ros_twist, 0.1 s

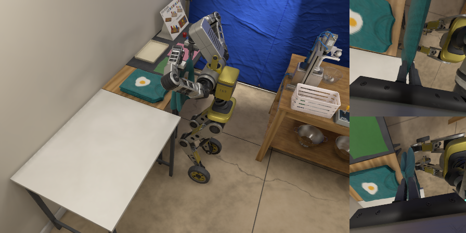R 252 -119 296, 0 10 -99, -100 2 0, 6. L 255 121 297, 0 -10 -99, -100 1 0, 7. Base. Camera -258 1431 1385, 25 -64 -73, -91 -40 4

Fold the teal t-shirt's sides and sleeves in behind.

right_twist: {linear: {x: -0.007, y: -0.006, z: -0.122}, angular: {x: 0.00, y: 0.00, z: 0.00}}
right_gripper: {position: 0.006}
left_twist: {linear: {x: -0.003, y: 0.001, z: -0.121}, angular: {x: 0.00, y: 0.00, z: 0.00}}
left_gripper: {position: 0.007}
cmd_vel: {linear: {x: 0.000, y: 0.000}, angular: {z: 0.00}}
